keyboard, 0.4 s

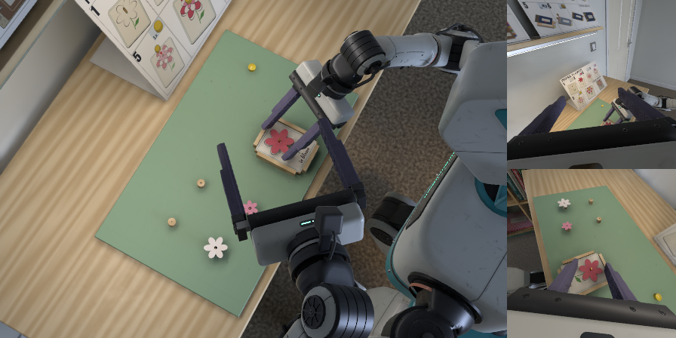R 69 1192 450, -52 79 -32, -52 0 85, 65. L 41 797 296, -23 38 90, 97 -2 26, 128. Camera 1235, 1 95 31, 100 -2 0

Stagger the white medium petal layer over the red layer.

R> a3 r22 s5 x7
